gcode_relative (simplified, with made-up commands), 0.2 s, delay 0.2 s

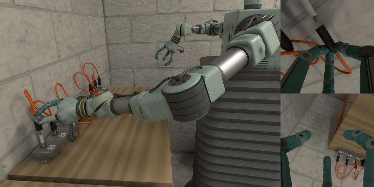R 433 -420 188, 54 -10 -84, 14 99 -3, 70, tips 0 -43 147, 37 22 147, -37 21 147. L 749 414 147, 98 12 -16, -12 99 3, 7, tips 0 24 145, 4 0 147, -5 4 146. Base. Camera 270 898 425, 23 -91 -34, -97 -23 -4

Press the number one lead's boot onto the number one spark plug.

T1 G91 G1 X0.0 Y0.0 Z0.0 A0.0 B0.0 C0.0 S69.7
T2 G91 G1 X0.0 Y-0.1 Z-9.6 A0.0 B0.0 C0.0 S31.0
